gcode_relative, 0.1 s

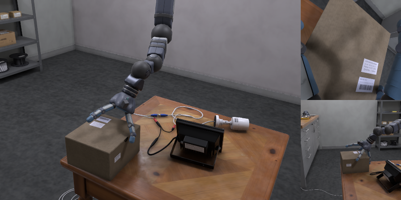R 515 63 103, 59 -15 -80, -23 -97 1, 150, tips 0 -112 127, 112 0 130, 1 116 127, -112 0 130. Camera 1224 638 678, -78 -45 -44, -52 86 4

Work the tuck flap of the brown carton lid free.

M100 (thumb) 0.0 5.9 5.4
M100 (middle) -0.1 -6.2 4.6
